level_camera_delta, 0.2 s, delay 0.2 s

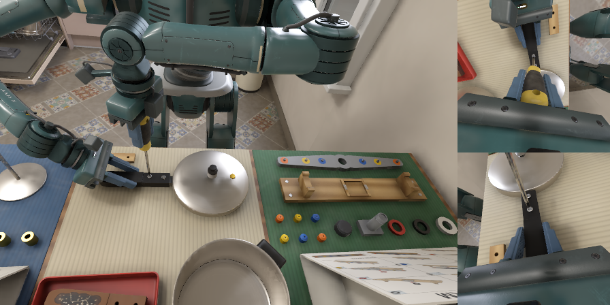R -172 564 381, 77 63 6, 8 0 -100, 33. L -128 410 384, -1 100 0, 33 0 94, 31. Base. Camera 584, 10 75 65, 99 -13 0

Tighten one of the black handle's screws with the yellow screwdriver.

R500502500500500500467 L500500500500387500469 B500500500
